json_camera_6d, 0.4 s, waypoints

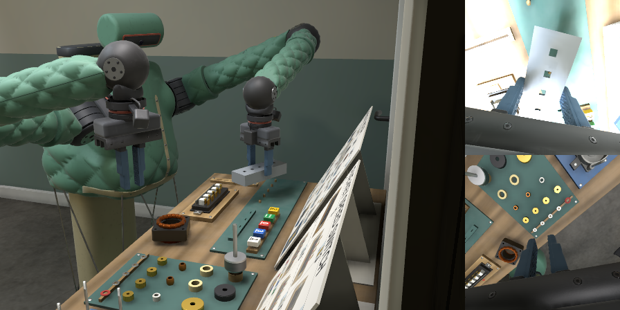R -186 47 878, 1 96 29, -76 20 -63, 18. L 75 37 1305, 2 96 29, 65 21 -73, 54. Camera 491, -1 -96 -29
{"right": {"position": [-0.186, 0.047, 0.878], "rotation": [0.655, 0.209, -0.726, -0.755, 0.195, -0.626], "gripper": 0.018}, "left": {"position": [0.075, 0.037, 1.305], "rotation": [0.760, -0.200, 0.618, 0.650, 0.211, -0.730], "gripper": 0.054}}

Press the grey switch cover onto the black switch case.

{"right": {"position": [-0.186, 0.047, 0.878], "rotation": [0.655, 0.209, -0.726, -0.756, 0.195, -0.625], "gripper": 0.018}, "left": {"position": [0.025, 0.060, 1.250], "rotation": [0.333, -0.280, 0.900, 0.943, 0.087, -0.321], "gripper": 0.040}}
